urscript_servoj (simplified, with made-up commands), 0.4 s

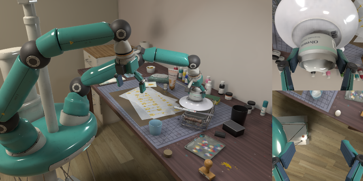R joints -42 42 54 -4 88 -47, 458 121 1111, 0 25 -97, 100 0 0, 95. L joints 28 47 43 -40 69 64, 556 620 918, 3 41 -91, -100 9 0, 74. Torso joints 478. Camera 910 -496 1443, -52 75 -41, 82 57 -1
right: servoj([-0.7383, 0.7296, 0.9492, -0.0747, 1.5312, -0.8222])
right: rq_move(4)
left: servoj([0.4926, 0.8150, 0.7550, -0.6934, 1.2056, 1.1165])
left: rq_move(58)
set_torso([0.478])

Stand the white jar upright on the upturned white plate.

left: servoj([0.4949, 0.8113, 0.7692, -0.6938, 1.1958, 1.1212])
left: rq_move(83)
